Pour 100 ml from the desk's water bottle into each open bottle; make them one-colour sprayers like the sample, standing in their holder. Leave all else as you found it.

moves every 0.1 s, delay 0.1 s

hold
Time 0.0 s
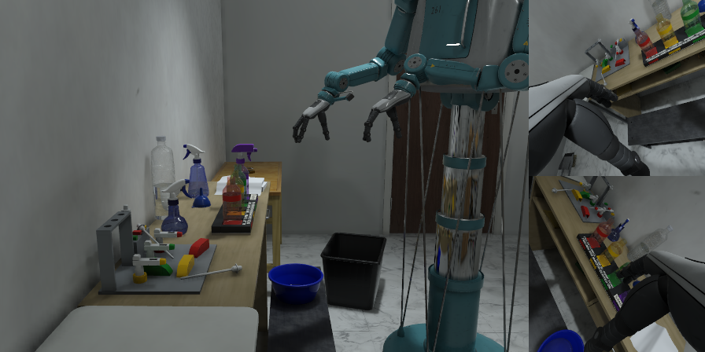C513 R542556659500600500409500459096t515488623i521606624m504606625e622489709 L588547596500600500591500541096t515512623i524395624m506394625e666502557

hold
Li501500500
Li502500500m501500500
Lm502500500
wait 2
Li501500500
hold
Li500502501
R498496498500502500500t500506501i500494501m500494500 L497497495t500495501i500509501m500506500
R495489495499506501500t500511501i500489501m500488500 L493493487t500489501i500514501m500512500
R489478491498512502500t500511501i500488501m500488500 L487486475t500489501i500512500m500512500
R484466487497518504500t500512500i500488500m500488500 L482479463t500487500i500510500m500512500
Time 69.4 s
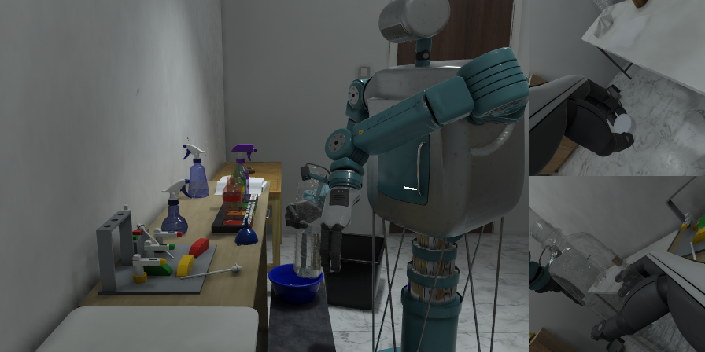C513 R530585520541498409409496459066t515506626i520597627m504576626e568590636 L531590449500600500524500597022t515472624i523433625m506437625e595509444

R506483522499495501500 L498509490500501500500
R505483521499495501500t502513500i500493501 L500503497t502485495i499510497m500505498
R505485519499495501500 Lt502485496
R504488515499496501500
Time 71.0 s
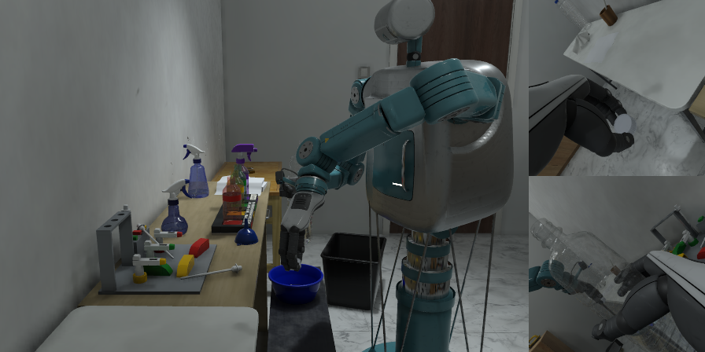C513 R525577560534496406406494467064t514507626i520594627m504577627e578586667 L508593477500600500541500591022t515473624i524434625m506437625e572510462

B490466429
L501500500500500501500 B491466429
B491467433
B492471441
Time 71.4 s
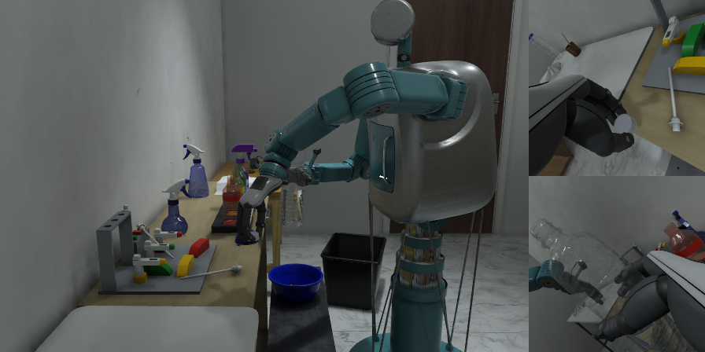C513 R522577597513496401401494488064t514507626i520594627m504577627e598586690 L489593519500600500560500580022t515473624i524434625m506437625e548510491

B494476451
B495482463
B497489477
L500500499
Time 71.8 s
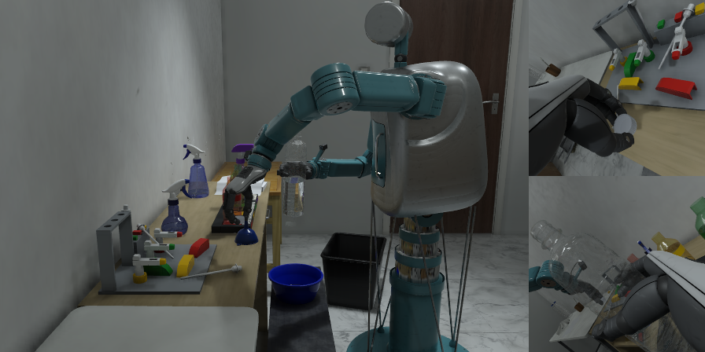C513 R525577617501496400400494499064t514507626i520594627m504577627e611586701 L482592544500600500569500572022t515473624i524434625m506437625e537510509

hold
hold
hold
hold
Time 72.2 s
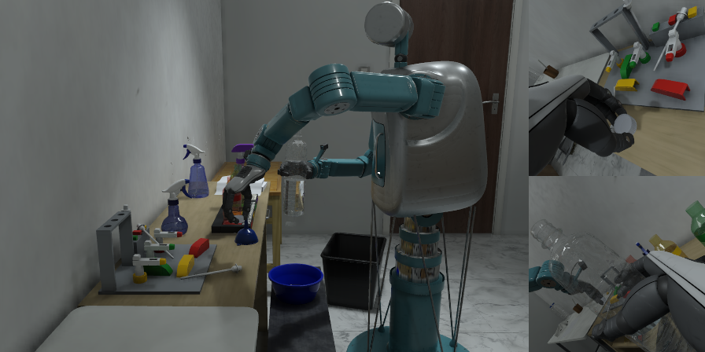C513 R525577617501496400400494499064t514507626i520594627m504577627e611586701 L482593543500600500569500572022t515473624i524434625m506437625e537510509

R500499500501500500500
hold
Lm500504499
hold
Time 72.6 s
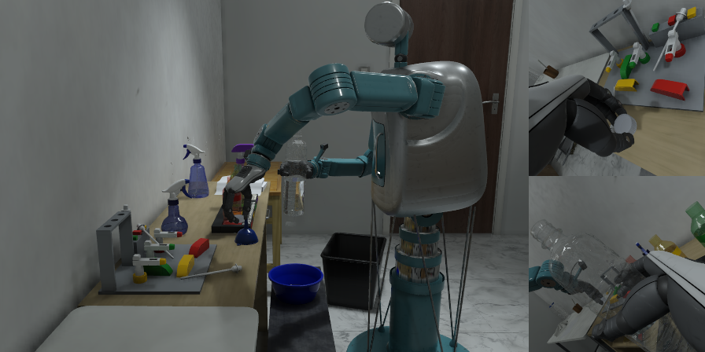C513 R525577617501497400400494499064t514507626i520594627m504577627e610586701 L482593544500600500569500572022t515473624i524434625m507437625e537510509

hold
R500499500 L500510500
L499522501
L497535502500501500500e496527505
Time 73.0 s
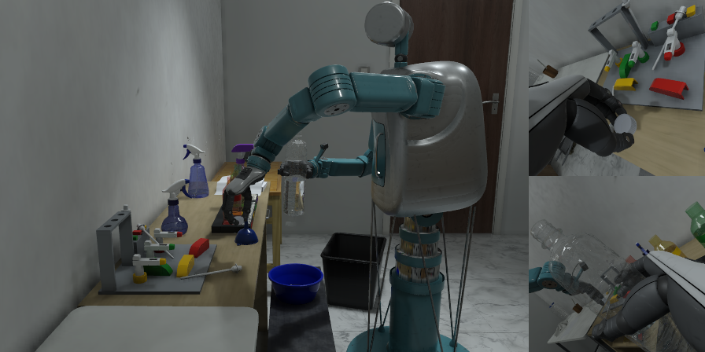C513 R525577617501497400400494499064t514507626i520594627m504577627e610586701 L482597544500600500569500572022t515472624i524433625m507436625e537513510

L497542503
L498538502500501500500t502483495m500505498
L499527501t502481494i498512497m499506498
L499519501t502483495i498511497
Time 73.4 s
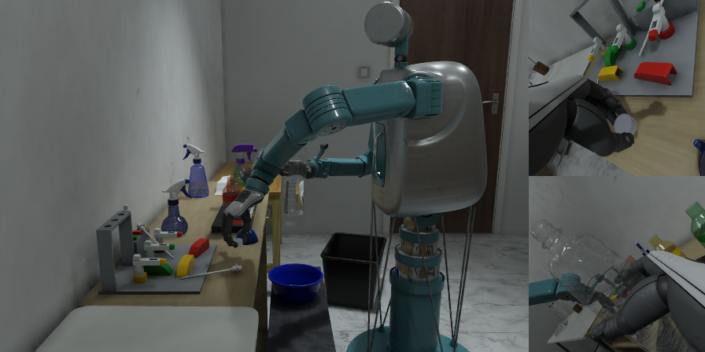C513 R525577617501497400400494499064t514507626i520594627m504577627e610586701 L481612545500600500570500571022t515472624i524433625m507436625e535523513

L500515500t502485496i498510497m500505498
L500512500
L500509500t501488497i499508498m500503499
L501506500t500496499i500503500m500501500
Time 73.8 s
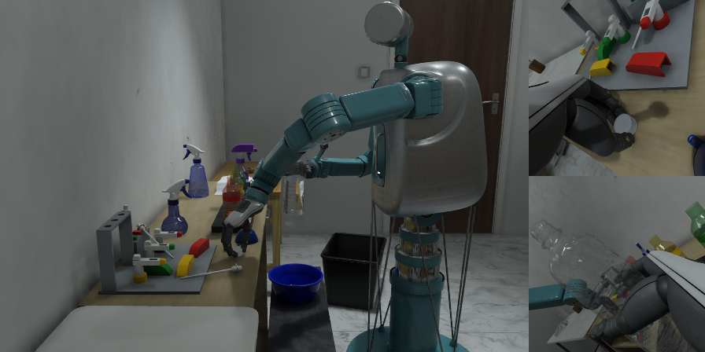C513 R525577617501497400400494499064t514507626i520594627m504577627e610586701 L480617545500600500570500571023t515472624i523433625m506436625e535527515

Lt499500500i500499500m499500500
Lt500501500i500498500m500499500
L500501500t500501500i500498500m500498500
Lt500502500i500497500m500497500
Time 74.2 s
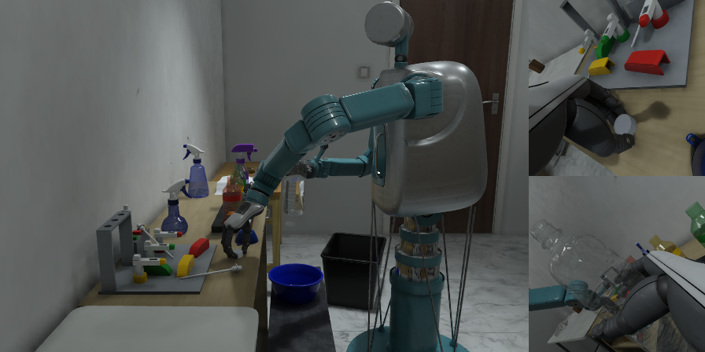C513 R525577617501497400400494499064t514507626i520594627m504577627e610586701 L481617545500600500570500571026t515474624i524431625m506435625e535527515

Lt500506500i500494500m500492500
Lt500507500i500493500m500490500
Lt500507500i500493500m500491500
Lt500505500m500493500
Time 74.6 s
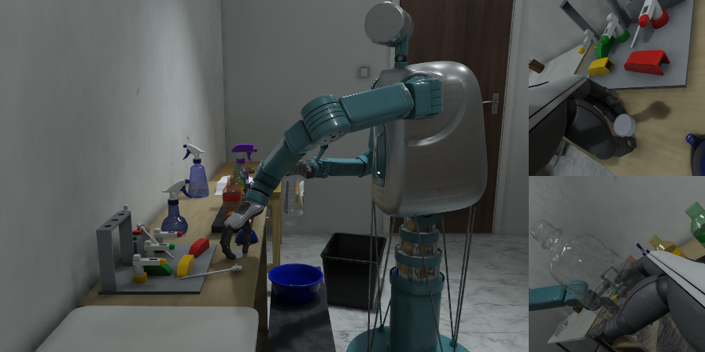C513 R525577617501497400400494499064t514507626i520594627m504577627e610586701 L480617545500600500570500571039t515480624i524426625m506426625e534527515

Lt500502500
Lt500499500i501500500m501499500
Lt501494500i500502500m500502500
Lt501485498i500506499m500507499
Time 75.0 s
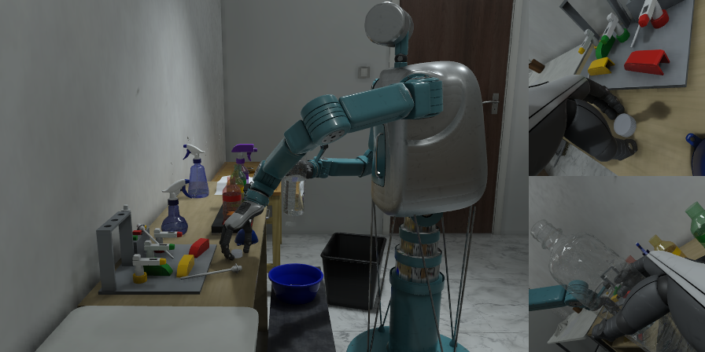C513 R525577617501497400400494499064t514507626i520594627m504577627e610586701 L481617545500600500570500571042t515481624i524424625m506424625e534527515

Lt502478495i499510498m500510497
Lt502479494i499511498m500510497
Lt500491498i499507499m500505499
L500498500t500501501i500503500m500499501
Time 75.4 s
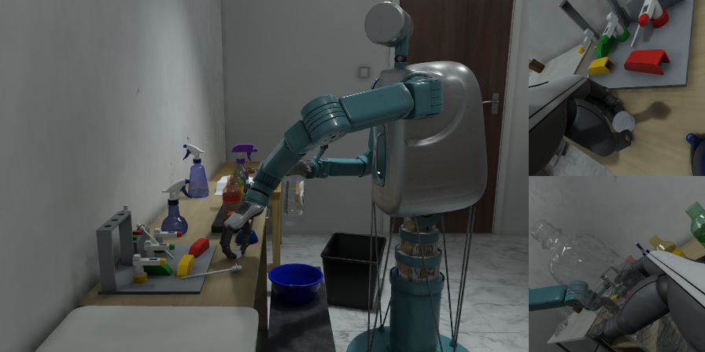C513 R525577617501497400400494499064t514507626i520594627m504577627e610586701 L481618545500600500570500571023t516468622i524429625m506432623e534527515

L500490500t499508502i500499500m500495502
L500479500e501485495
L501470501502503500500t500505501m500497501e504479488
L502468502506508500500t500505501i500499501e510479479
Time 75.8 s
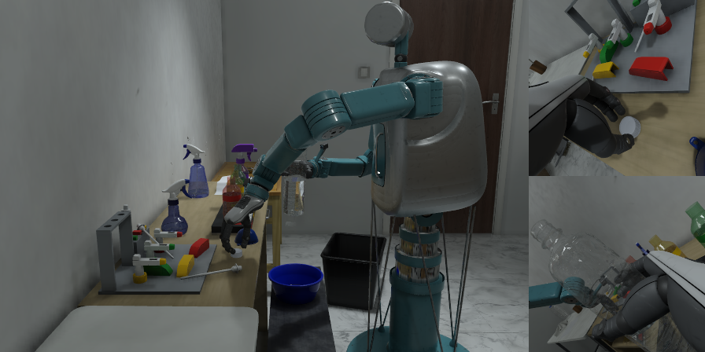C513 R525577617501497400400494499064t514507626i520594627m504577627e610586701 L481610545499600501571500570033t515475624i524428625m506427625e535522512

L504478503512514502500t500511501i500492502m500492501e518486469
L506489504517518503500t500524501i500479502m500479501
L508495505522521504500t500530499i500471499m500471500
L508496507527521505500t500524498i500478498m500477499
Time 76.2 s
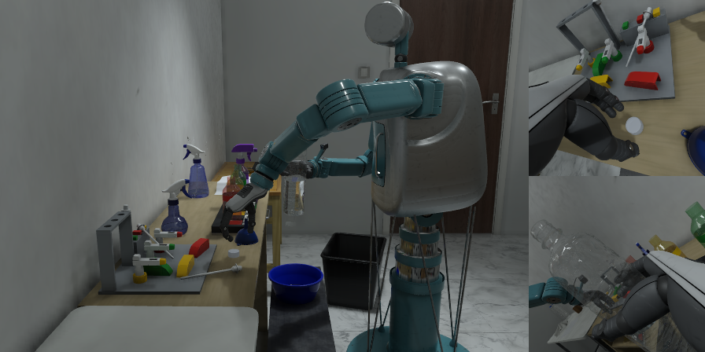C513 R525577617501497400400494499064t514507626i520594627m504577627e610586701 L483604548498597524586489550074t515497626i524408627m506408626e545519498

L509497507531517507500i500488498
L509498507532512508500
L509500506529507508500
L508501506525502507500
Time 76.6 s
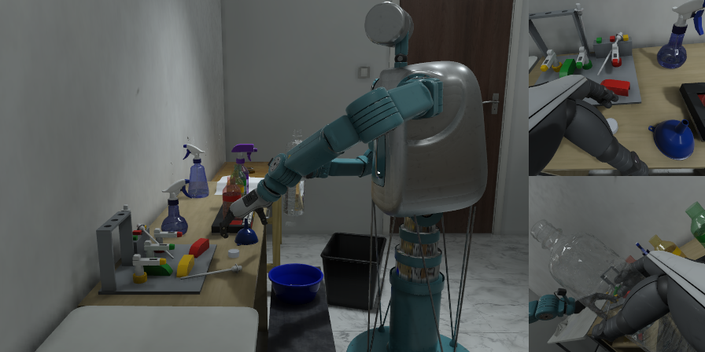C513 R525577617501497400400494499064t514507626i520594627m504577627e610586701 L486602553496578562595484526096t515510624i524396625m506396625e559525487

L507503506522499506500
Ri501496501m500493498 L507503506519497505500
L507504505515495504500
L506503504512493504500
